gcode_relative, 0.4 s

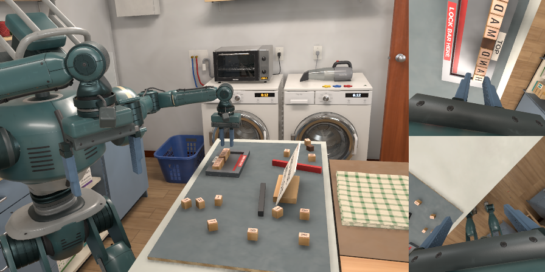R 478 -44 1175, 0 0 -100, 0 -100 0, 110. L 34 657 930, -1 0 -100, -83 -55 1, 26. Base. Camera 1075 -293 1456, -74 59 -33, 64 76 -7

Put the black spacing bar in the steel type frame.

T2 G91 G1 X77.8 Y-36.6 Z9.4 A-0.1 B-0.1 C1.4 S26.0
